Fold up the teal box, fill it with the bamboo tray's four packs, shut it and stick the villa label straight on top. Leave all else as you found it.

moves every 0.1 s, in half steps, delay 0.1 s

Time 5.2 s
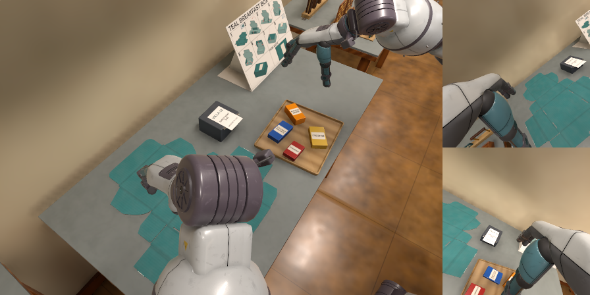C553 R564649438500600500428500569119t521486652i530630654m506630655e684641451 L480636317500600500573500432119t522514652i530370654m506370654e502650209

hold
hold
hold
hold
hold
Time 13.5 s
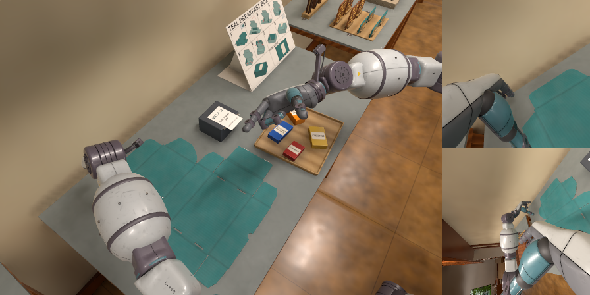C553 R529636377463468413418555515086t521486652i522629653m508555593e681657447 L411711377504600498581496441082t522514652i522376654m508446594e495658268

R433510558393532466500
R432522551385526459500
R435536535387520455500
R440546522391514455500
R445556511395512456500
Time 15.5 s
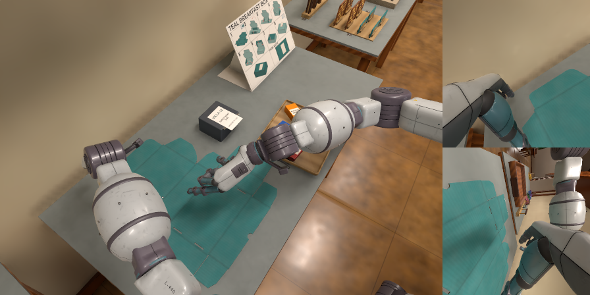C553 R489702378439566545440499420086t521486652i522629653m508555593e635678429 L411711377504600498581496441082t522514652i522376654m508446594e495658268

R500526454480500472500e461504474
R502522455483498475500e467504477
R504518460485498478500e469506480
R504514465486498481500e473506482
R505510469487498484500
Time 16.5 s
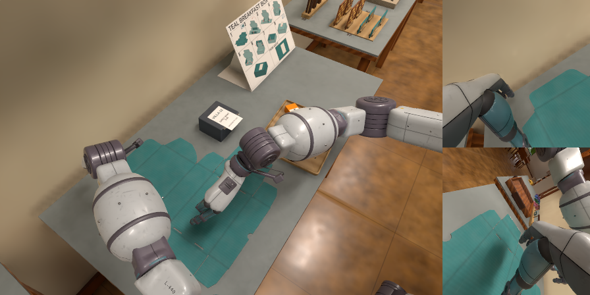C553 R491710360464589527441500419086t521486652i522629653m508555593e621680420 L411711377504600498581496441082t522514652i522376654m508446594e495658268

hold
hold
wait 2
R500504500t500501501i500499501 L500506500t500498501i500497499
R502510501t500502501i500498501 L500512500i499500500
R502514501 L500516500t500496501
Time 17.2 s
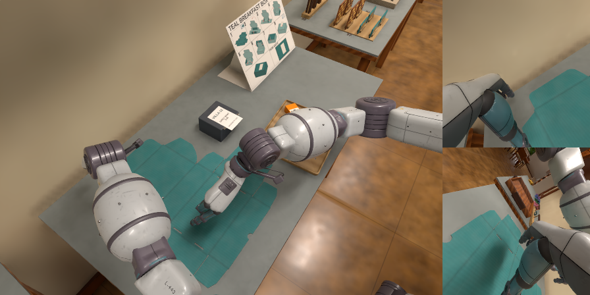C553 R491711360464590526441500419085t521486652i522629653m508555593e621680420 L411711377504600498581496441082t522514652i522376654m508446594e495658268

R501512503t500503501i500497501 L500514500t500495501i500505501m500500499
R499510502 L502514501t500497500i500501500
R501512503t500503501i500499500 L500516500499500502500t500496500i500502500
R502512501498498499500t500501501i500498501 L500516500t500495501i500503500
R501512503t500501500i500498501 L500516500t500487502i501512502m500500497
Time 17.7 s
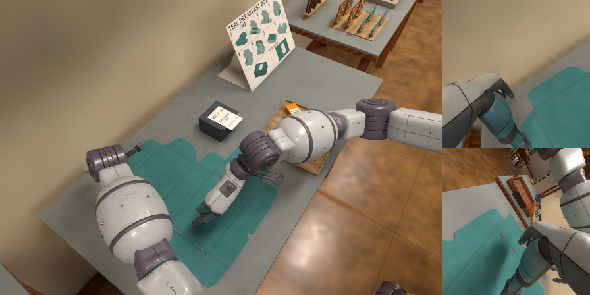C553 R492715360464590526441500419079t522491653i522625654m508555593e622681420 L411715377503600497581496441073t522506653i521379655m508446593e495660269

R499512502t500501500i500496501 L502514501t500497500i500500499m500499500
R500514500t500505501i500492502m500500498 L500514500t500499499i500500499m500500501
R500512500t500502500i500500499m500499500 L500514500t499501499i499499499
R502512501t500505501i499500500m500499499 L499514502t500497500i500504500
R501512503t499499499i499507498m500500501 L499514502t500485501i501515501m500500497
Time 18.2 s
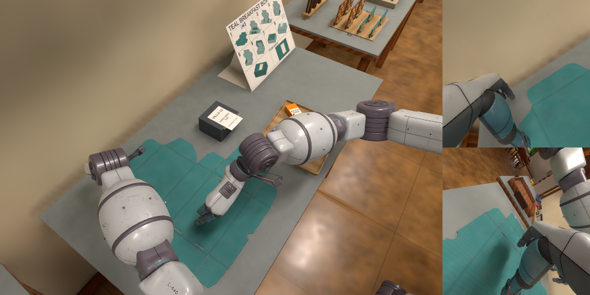C553 R492718360465590525442500419070t522495654i522616657m508554593e623683419 L411719377503600497581496441064t521500653i521385655m508446593e496661269

R501512503t500502499i500503498 L500514500t500498500i500501500m500499500
R499512502t500505501i500499500m500500499 L500514500t500499499i500500499m500500501
R500512500t500500499i500505499m501500500 L500514500t500500499i500501499m500500501
R500512500t500501500i500504498 L500516500t501487500i501515500m500500497
R501512503t500501499i500504498m500500501 L501516498t500499500i499500500m500500501
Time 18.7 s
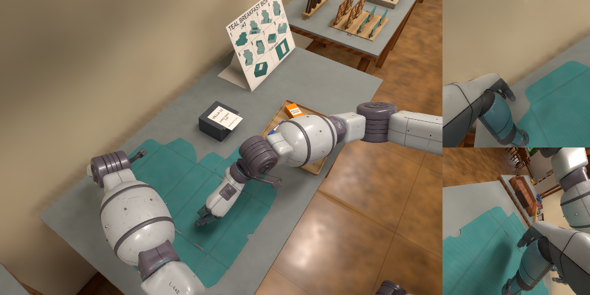C553 R492721361465590525442500419068t522498653i521617656m509554592e624684419 L411722377503600497581496441052t522492653i522393655m508446592e496663270

R501512503i500501499 L500516500t499499500i499499500
R502512501t500502500i500504498 L500514500t499498500i499501500m500500502
R500512500i500505498 L500514500t500487499i501514499m500500497
R500514500t500503500i500508498 L500514500t500500499i500501498m501500500e499498502
R500512500t500509501i500502500m500500498 L499514502t500501496i500499493m500500501
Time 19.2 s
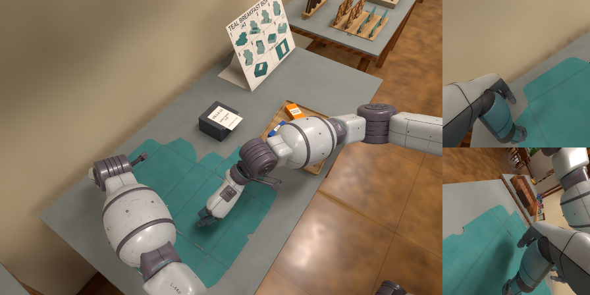C553 R492724361465590525442500419064t522500653i522614657m508554593e625686418 L411726377503600497581496441036t521482653i522404654m508446591e497665270

R502514501t500501500i500508498m500500499 L500514500t500501492i500497492
R501514503t499500500i500503498m500500501 L500516500i501502492
R501516503t500499499i500498498m500500501 L500514500t501498493i501503492
R499516502i500493499 L499514502t502495490i502504492
R500520500t500507500i500497501m500500499 L500518500t501493497i501505500m500500498
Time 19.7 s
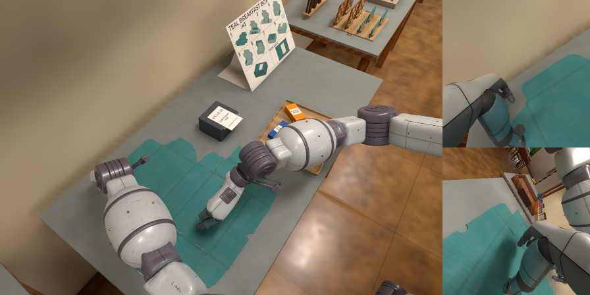C553 R492727362465590525442500419061t522504653i522616655m508554593e625687418 L411730377503600497581496441036t522482643i523404642m508446593e497665271

R500520500t500515500i500487501m500500496 L500524500t501487496i501511498m500500496
R501522498t500499500i500498499m500500501 L500530500t501499495i501501495m500500501
R500514500i500501499m500500502 L502524501t500499499i500501499m500500501
R500506500m500500502 L500510500t501493498i501506498m500500498
Rt500495500 Lt500503497i500498498m500500501
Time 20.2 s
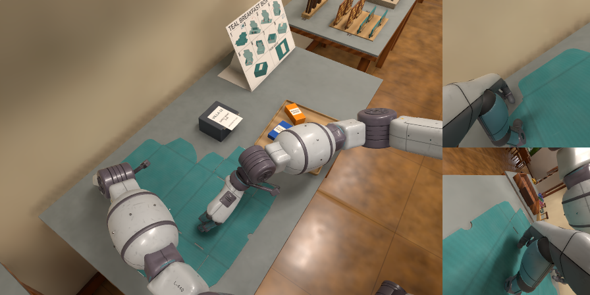C553 R492732361465590525442500419056t521507653i522611655m508554593e626689417 L411736378503600497581496441025t524474637i524410638m508446592e498668272

Rt500498500 Lt500505497i500495497
Lt500507498
R500502500
R500508500
R500512500
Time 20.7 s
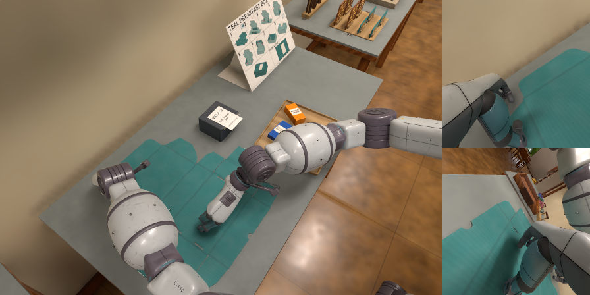C553 R492732362465590525442500419059t521504653i522612655m508554593e626689417 L411735377503600497581496441029t524476634i524407635m508446593e498667272

R499518502
R499522502
Rt502501501
Rt503502501i501500500
Rt504502501
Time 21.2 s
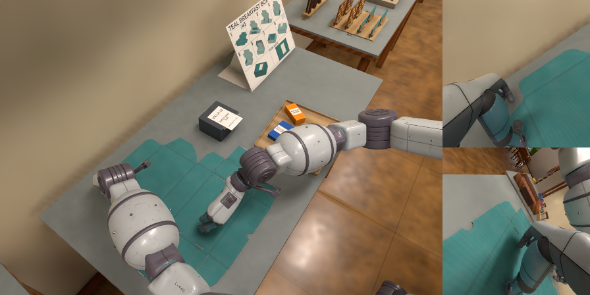C553 R493732361464590526441500419059t519503653i520611655m508554593e626690416 L412735377503600497581496441029t524477633i524407635m508446593e498667272

Rt505502501i502500500
hold
R498524506t506502500 L497504501
R498528506 L497508501
R498532506t506503501i502500501 L497512501
R498534506t507503501i503500501 L497512503
R498538506 L497512503
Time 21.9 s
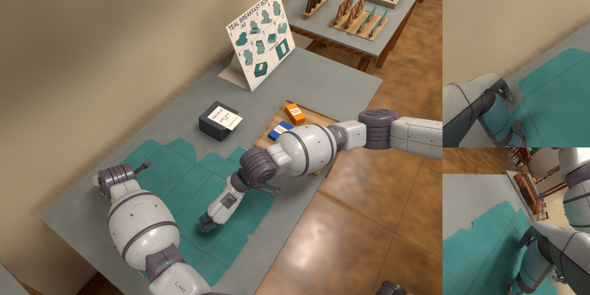C553 R493732361464590526442500419060t519503653i520611654m508554593e626690416 L412735377503600497581496441029t524477633i524407635m508446593e499668272

R498542506t508504501 L497512503
L495514502
Rt509504501i504501501 L495512502
R498544506t510504501 L495514502
Rt511505501 L495514502
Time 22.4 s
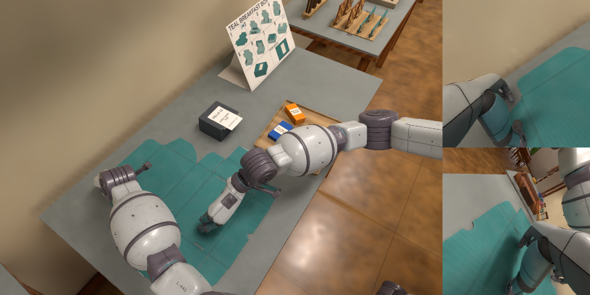C553 R493732361463589526441500419059t518503653i520611655m508554593e626690416 L412737377503600497581496441029t524477633i525407635m508446593e499669273

Rt506504501i503499500 L495508502
Rt504507501i502494501m500500497
Rt504512501i503490501m500499496
Rt504514501i503488501m500500496
Rm500500496
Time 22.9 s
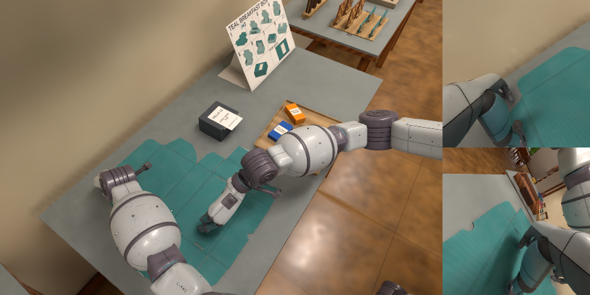C553 R493732361463589526441500419059t517503653i519611655m508554590e627690416 L412737377503600498581496441029t524477633i525407635m508446593e499669272

Rm500500496
Rt505513501i503489501m500500496
Rt506511501i503491501m500500496 L501508498i499500501
R496544509t506509501i503492501m500500496 L508510491
Rt506507501i502494501m500500496 L512510488
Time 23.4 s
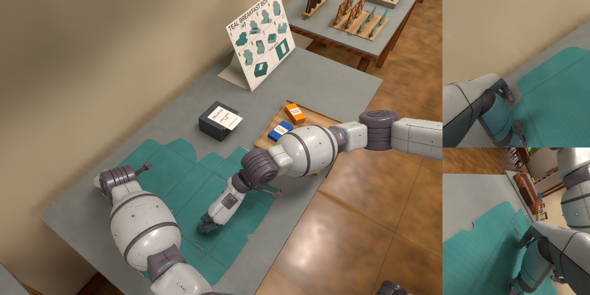C553 R493733361463589526441499419057t515505653i519610655m509554584e627691416 L412737377503600498581496441029t524477633i524407635m508446593e499669272

Rt506505501i502495501m500501497 L512512488
R495546507i502496501m500501499 L507512494
Ri502496500m500501501
Rt506506501i502495500 L497512503
Li500502500
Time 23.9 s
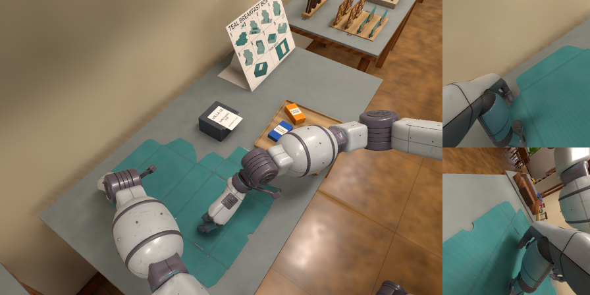C553 R493733361463589526441499419057t515505653i519610655m509555580e627691416 L415737375502600498581497442030t524477633i524406636m508446593e499670267

Rt506505501i502496501
Rt506503501i502498501m500500501 L497512501i500503500
Ri502499501m500499503 L500512500
Rt506502500m500499504 L501512498i500503499
Ri502500500m500499505 Li501504499
Rt506501501m500500504 Li501506499
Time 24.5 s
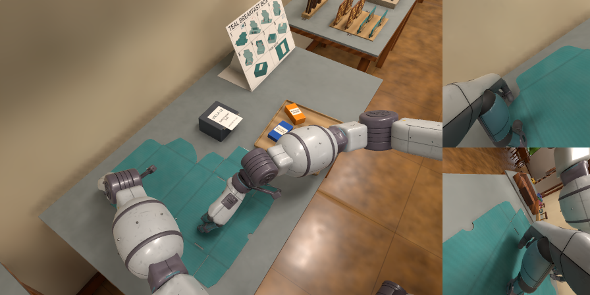C553 R493733361463589526441499419057t515505653i519610655m508554584e627691416 L416737374502600498581497442031t524477633i524404636m508446593e499670266

Rm500500503 Li501507499
Rm500500502
Rm500500502 Lt500499500i501506499
Rm500500502 L496504505497500497500i501505499
L492490508496500494500t500495500i501508499m500500498
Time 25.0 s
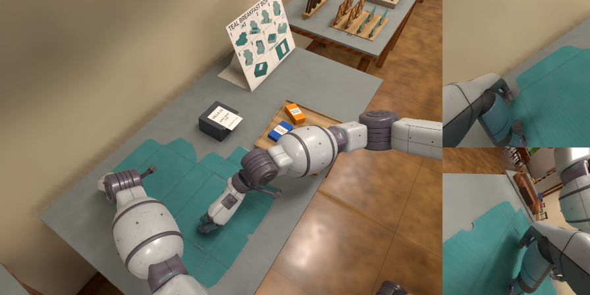C553 R493733361463589526441499419057t515504653i519610654m508554589e627691416 L416737374502600498581497442031t524476633i524404636m508446593e499670266

Ri502501501m500500501 L498470506t500491499i501512497m500501496
L504450500497502497500t501489498i502515496
Rm500500501 L514444493497502497500t501489497i503516495m500500496
L519442491496502494500m501500496
L525448487493500491500t500495499i503518494m501500496e488470477
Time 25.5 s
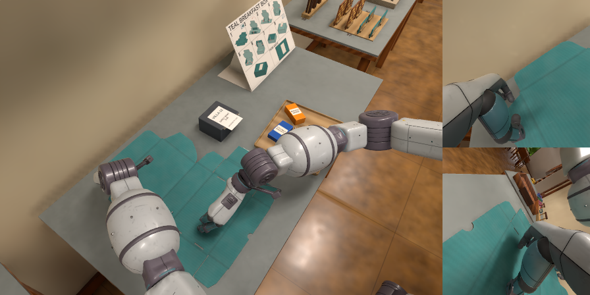C553 R493733361463589526441499419057t515504653i519610655m508554591e627691416 L416725374505600496581493442016t525463631i524406636m508446588e497666266

L530452482490502487500t500497499i503520493m500500496
L533458479489502484500t500501501i503516496m500500496
L538464477486502481500t499505501i501510498m500500496
L543472475485502478500t499508502i500504501m500499497
L544478473484504478500t500509502i500500502m500499500
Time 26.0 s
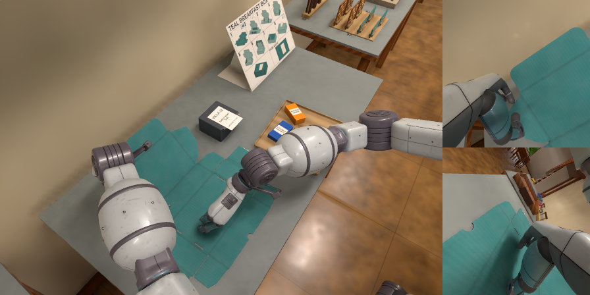C553 R493733361463589526441499419057t515504653i519610655m508554591e627691416 L424709368515598489581482444013t525463631i525412633m509446581e494658261

L547486472484504478500t501500500i501507500m500499502
L550494470484502478500t500496499m500500503
L548508471486502481500
L543522475t500496499i500504502e499500471
Ri502501500 L531540485500502500500t500496499i500502503
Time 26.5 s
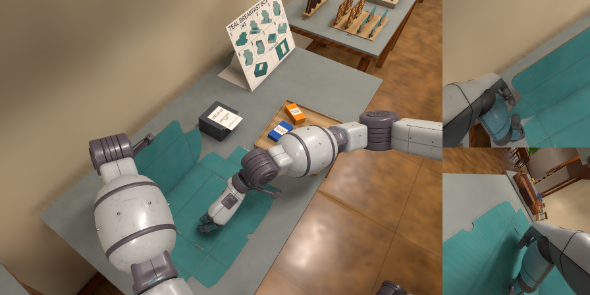C553 R493733361463589526441499419057t515504653i519610655m508554591e627691416 L435702359528594480577466446009t525464631i527422629m509445584e493655257

L516556494508502512500t500495499i499500504
L506560502513502521500t500494499i499499505m500500499
L504556506514502523500t500494499i499499506
R496546509 L496522505512502518500t501494499i501506500m500500499
Lt501493499i501507499
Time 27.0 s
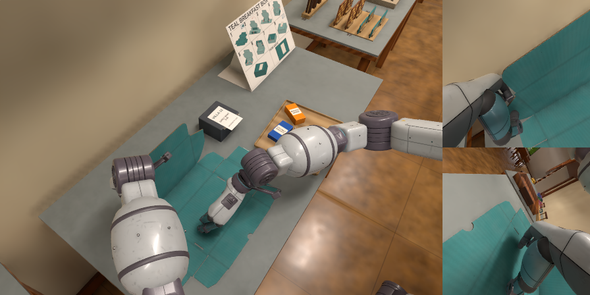C553 R493733361463589526441499419057t515505653i519610654m508554591e627691416 L438710358514598489580483443000t525455630i527427633m509445582e495659244

R496548509 L496512505502500501500t500493499i501507498
L496512505t500494499i501507498
Lt500493498i501508497
Lt501492497i502509497
Lt501491496i502510496
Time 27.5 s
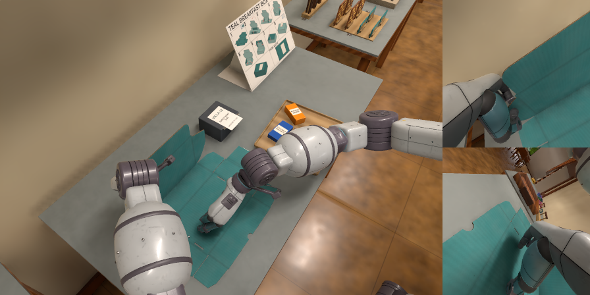C553 R493733361463589526441499419057t515505653i519610654m508554591e627691416 L438710358512599491580485443000t525451630i528430633m509445582e495660242

Lt501491496i502511495
Lt501490495i502512494m500499499
Lt501489495i502513494
hold
Lt501488494i502514493m500500499
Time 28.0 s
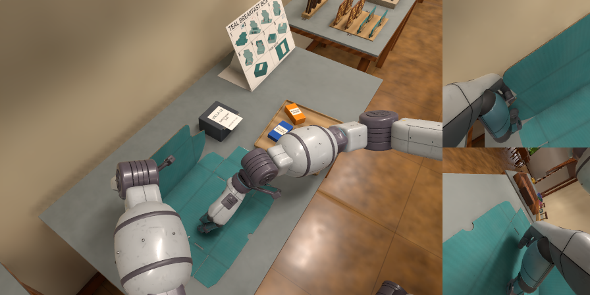C553 R493733361463589526441499419057t515505653i519610654m508554591e627691416 L438710358511599491581486443000t525450631i528431634m509444581e495660242

hold
L497506503501502503500t502487493i503514492m500500499
L502490501509502510500
L507472499513500516500t502486492i503515491m500500499
L515462496511500516500t502484491i503517490m500500499
L518460493510502513500
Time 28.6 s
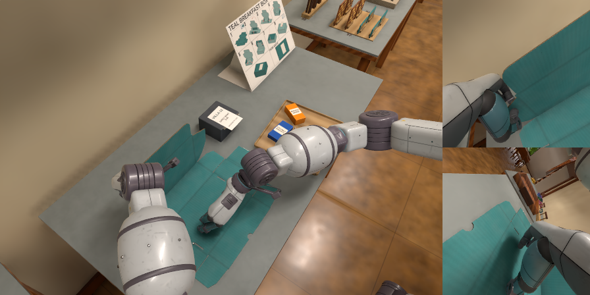C553 R493733361463589526441499419057t515505653i519610654m508554591e627691416 L439707358505600496581494442000t525450631i528431634m509444580e496660237

L524466489509502510500
L531472485509502510500
L535476480510500511500e511484446
L538480477511500514500
L539488476513502516500
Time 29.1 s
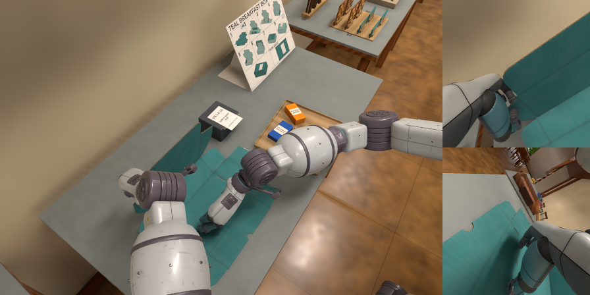C553 R493733361463589526441499419058t515504653i519610654m508554591e627691416 L445698353493600504581508442000t525450632i530431635m509444579e498657224

L542496474514502519500
L542498474514502517500
L542502474513500515500
L542506474510500513500
L542512474508502512500
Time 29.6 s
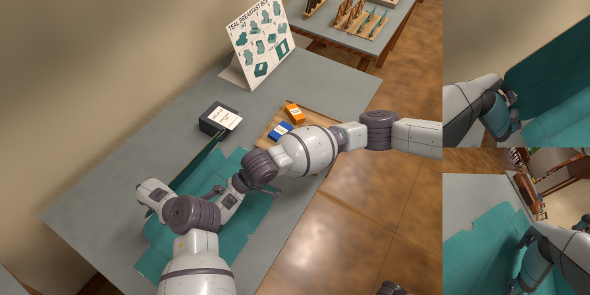C553 R493733361463589526441499419058t515504653i519610654m508554591e627691416 L455695346477596516578529444000t525450632i530431635m509444579e503656208

L542512474509502510500
L527512483506502507500
L492508508497502497500t503484490m500500499e495494507
L457504534489500484500e476502546
L432504551483500475500e465508576
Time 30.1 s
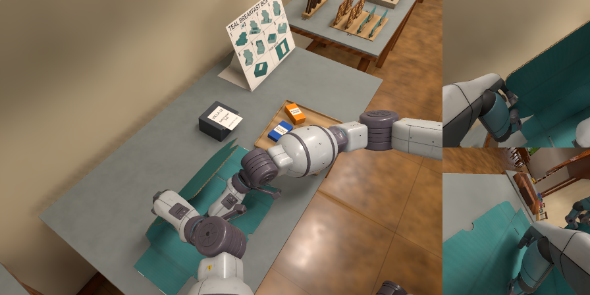C553 R493733361463589526441499419057t515504653i519610654m508554591e627691416 L462695341468592522575538446000t525450632i530431635m509444579e507654200

L424508559480502472500e462512593
L424510559478502471500
L431514553478500471500
L440516548481500474500
L452516540485500478500
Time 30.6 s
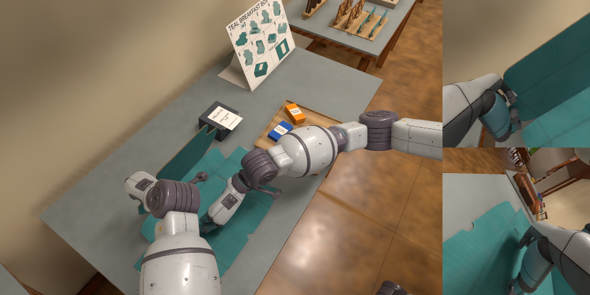C553 R493733361463589526441499419057t515504653i519610654m508554591e627691416 L447696352490599507581512442000t525450632i530432635m509444578e498657221

L472512525490502487500
hold
L497506507
hold
L497508507500500500500t504486492i501516490
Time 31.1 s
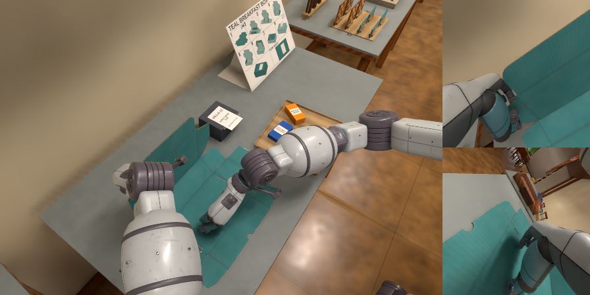C553 R493733361463589526441499419057t515504653i519610654m508554591e627691416 L441697356499600500581500441000t525450632i530432635m509444578e496657232

L492508503t502493497i500507496
L486508498t500501500i501500500
L479508493i500499500
L475510487500502500500t499500500i500501500
L475510487500510500500i500500499
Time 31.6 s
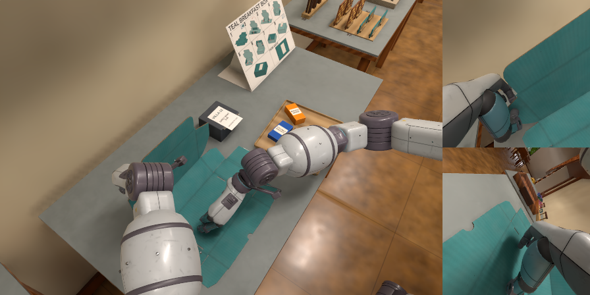C553 R493733361463589526441499419057t515505653i519611654m508554591e627691416 L440697356499600500581501441000t525451632i530431635m509444578e496657231

L479512489501520498500t500500499
L480514491501530498500t500504499i500496499e501488483
L482516492498536499500t500503500i499499500m500501504
L482514492500538500500t500505501i499496501
L485516495501540498500t500502501i499499501m500501506
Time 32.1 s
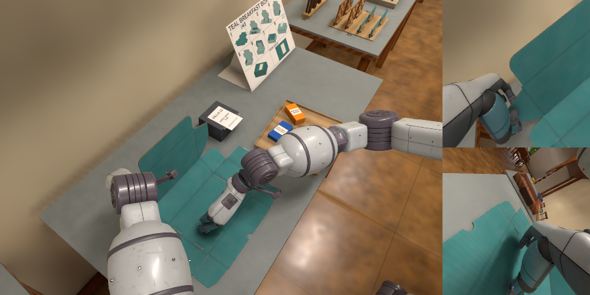C553 R493733361463589526441499419057t515505653i519610654m508554591e627691416 L437699352499600500568500427000t525454631i529428634m509445579e496655228

L483518495501540498500t500505501i499496500m500500506
L483520499500540500500t500501501i499500500m500500507
L481524498500540500500t499504501i498497500m500500506
L482528501499540497500t500501500i499500500
L481530498499540497500t500504500i499496500m500500503
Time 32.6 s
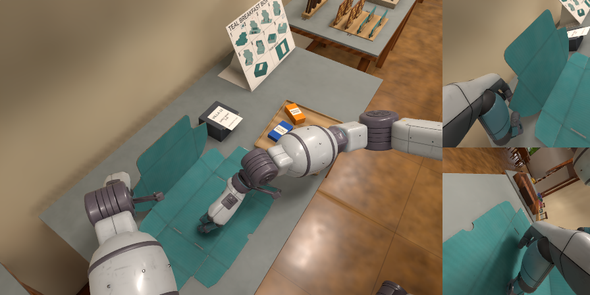C553 R493733361463589526441499419057t515505653i519610654m508554591e627691416 L434701351498600500539501408002t525458633i527425635m509446590e496656228

L482530501498540499500t500501500i499500500
L480532500500540500500t499503500i499497500
L482534501499540497500t500501500i500499500
L480542500499538497500t500504500i500497500
L481548505499540497500t500501500i500500499
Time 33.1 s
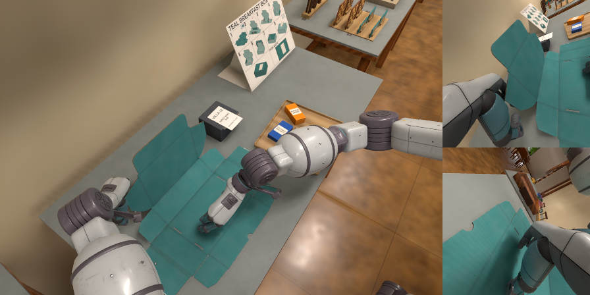C553 R493733361463589526441499419057t515505653i519610654m508554591e627691416 L431707350499600500505500400007t524462633i526421635m509446593e496659235

L480558506497540497500t500503500i500497500e495508566
L479562508497540497500t500506500i499493500
L477564507495538496500t500509500i498488500
L479566508495540496500t500504501i499498500
L481564514496540498500t500501500i499500500
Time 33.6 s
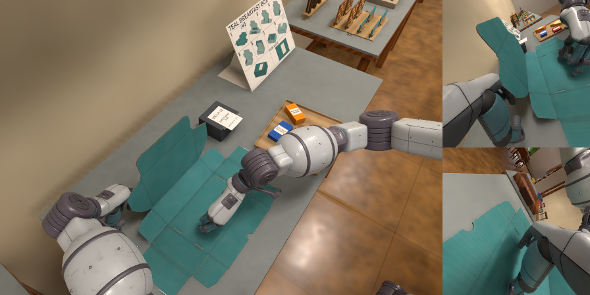C553 R493733361463589526441499419057t515505653i519610654m508554591e627691416 L428719350502600499471500404019t524469633i525413635m509446593e495662253

L485564520496540498500t500503500i500499500
L503562534497536497500i500496500
L523556553495530496500
L535542561496520498500i500499500
L539524561496510500500t500501500
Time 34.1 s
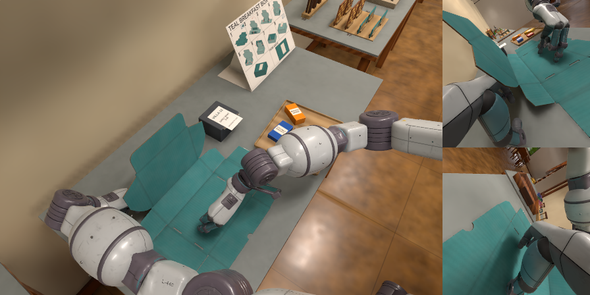C553 R493733361463589526441499419057t515505653i519610654m508554591e627691416 L429733356506600498442501419024t524473633i525410635m509446593e499660284

L526512540
hold
hold
L495510502
hold
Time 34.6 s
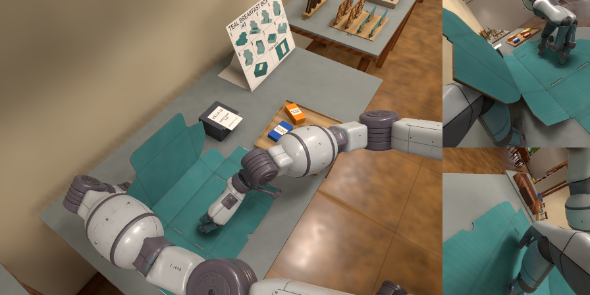C553 R493733361463589526441499419057t515505653i519610654m508554591e627691416 L435735364505600495438499421025t524474633i525410635m509446593e500662287

L499510502
L513510499
L526506496500498500500e490524424
L528490495500494500500e487518416
L525474493
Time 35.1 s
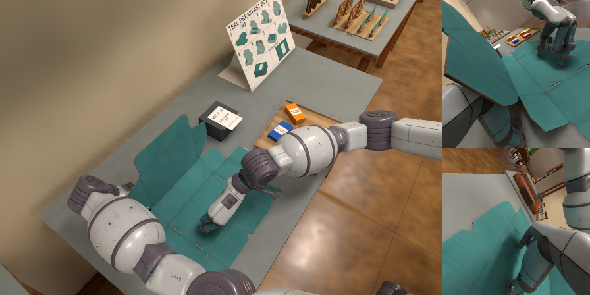C553 R493733361463589526441499419057t515505653i519610654m508554591e627691416 L439736364505600495439499421025t524474633i525410635m509446593e499666280

L525468493501496498500
L528474490501498498500
L532480488
L535484485
L542490479
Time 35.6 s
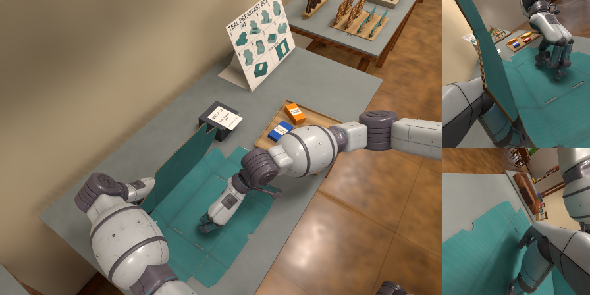C553 R493733361463589526441499419057t515505653i519610654m508554591e627691416 L447727361504600495441499419025t524474633i525410635m509446593e497667263

L543496475i500499500
L545500472e503502434
L543504471
L541512470i500498500
L538520473
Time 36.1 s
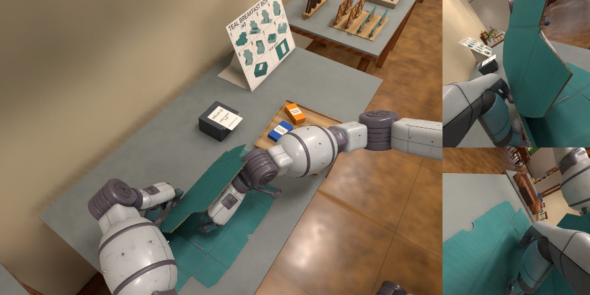C553 R493733361463589526441499419057t515504653i519610654m508554591e627691416 L458724354504600496442499419025t524474633i525410635m509446593e497668247

L533526475
L526526481
L514522489
L497512501i500501500
L481504514i500500501
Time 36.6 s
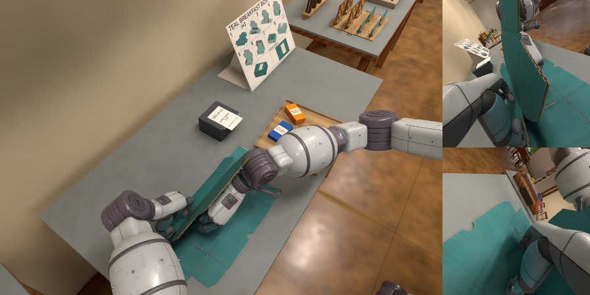C553 R493733361463589526441499419057t515505653i519610654m508554591e627691416 L466727349504600496442499419026t522474633i525408635m509446593e499670237

L461496524t502500500
L439494530
L432500525t500502501i500498501e490486559
L436508511500500500500t499504503i499498502e492486544
L443514495t500503501i500499500
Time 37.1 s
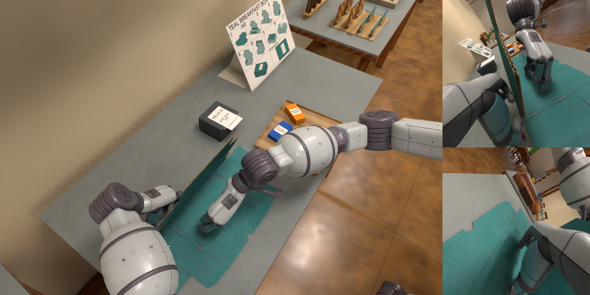C553 R493733361463589526441499419057t515505653i519610654m508554591e627691416 L457724353505600496441500419027t524474633i524408636m509446593e498669247

L449516482502498496500t498503504i499496505
L454512476503496493500t499502504i499498504
L456510470506496492500t497505509i499498507
L459510465506496492500t500502503i499500502
L459512463506496492500t499504506i499496506
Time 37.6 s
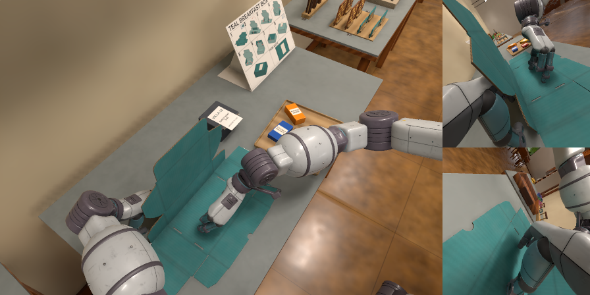C553 R493733361463589526441499419057t515505653i519610654m508554591e627691416 L446726349509600499443504418034t522480640i523404642m509446593e497668252

L459512465504496491500t499500501i500498502
L460516467505500489500t499503506i499496507
L460516472505502489500t500500502i499499502
L462520472502502490500t500504506i499496507
L468518479501504492500t498506506i500495505
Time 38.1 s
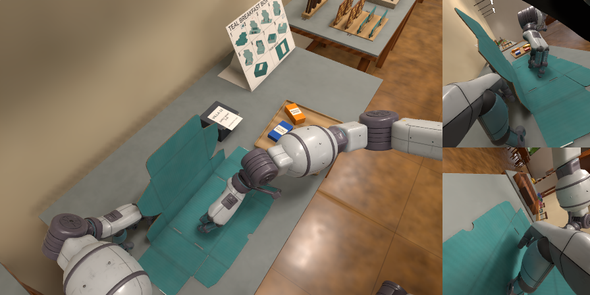C553 R493733361463589526441499419057t515505653i519610654m508554591e627691416 L438727340518598504445514418041t521484647i522399650m509446593e497667255

L479516489501502494500t499505505
Lt501503502
L493508501t504502500i500499500
Lt502501500
Lt500501500
